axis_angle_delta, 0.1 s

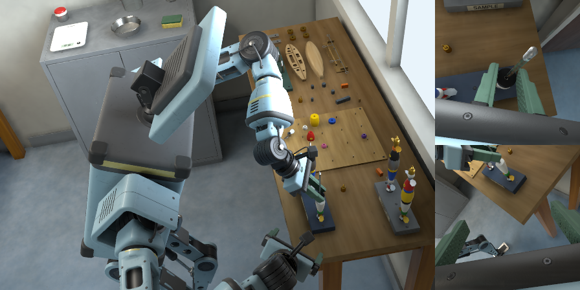R 419 -277 1072, 27 75 -60, 83 -50 -26, 110. L 502 -62 997, 61 -14 -78, -25 -97 -1, 25. Base. Camera 392 -972 2126, -12 71 -70, 99 1 -15

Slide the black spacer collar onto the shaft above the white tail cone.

right position: 0.0 0.0 -0.1; rotation: 0.15 0.97 0.17 0.1
left position: -0.1 0.1 -1.4; rotation: 0.16 0.98 -0.14 0.1; gripper: 2.1
base: 0.0 0.0 0.0
